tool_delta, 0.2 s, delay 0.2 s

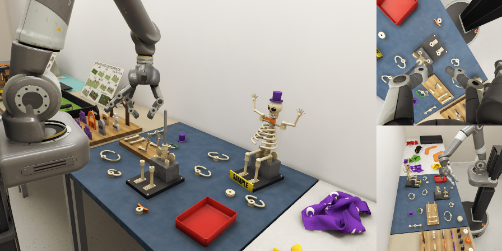R -149 342 978, -2 99 -16, -100 -3 -8, 29, tips 0 -27 176, 30 124 157, 0 25 178, -30 124 157. Base. Camera 636, 2 37 93, 100 -5 0

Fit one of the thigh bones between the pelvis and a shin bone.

R395545522496489539500t500500500i500501501m500500500r500500500 B500500500
